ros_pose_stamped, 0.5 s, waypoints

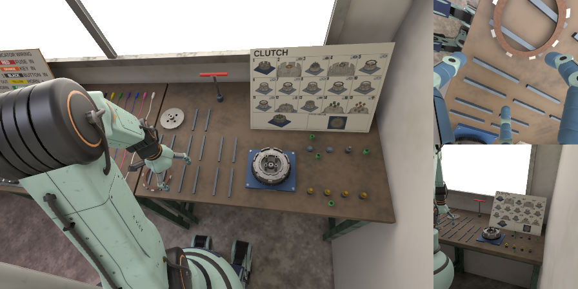R 290 133 67, 1 -1 -100, 100 2 1, 118, tips 0 -68 147, 58 34 147, -58 33 147. Base. Camera 21 -212 810, 45 23 -87, 15 -97 -18
pose: {position: {x: 0.2899, y: 0.1329, z: 0.0672}, orientation: {x: 0.699, y: 0.715, z: -0.001, w: 0.004}}
gripper: {position: 0.1184}
thumb: {thumb_x: 0.0000, thumb_y: -0.0675, thumb_z: 0.1467}
index: {index_x: 0.0581, index_y: 0.0337, index_z: 0.1467}
middle: {middle_x: -0.0580, middle_y: 0.0335, middle_z: 0.1467}
base: {forward: 0.0000, left: 0.0000, turn_left: 0.000}

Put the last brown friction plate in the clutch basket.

pose: {position: {x: 0.2781, y: 0.2116, z: 0.0431}, orientation: {x: 0.708, y: 0.706, z: 0.001, w: -0.002}}
gripper: {position: 0.1190}
thumb: {thumb_x: 0.0000, thumb_y: -0.0680, thumb_z: 0.1467}
index: {index_x: 0.0583, index_y: 0.0340, index_z: 0.1466}
middle: {middle_x: -0.0581, middle_y: 0.0334, middle_z: 0.1466}
base: {forward: 0.0000, left: -0.0001, turn_left: 0.000}
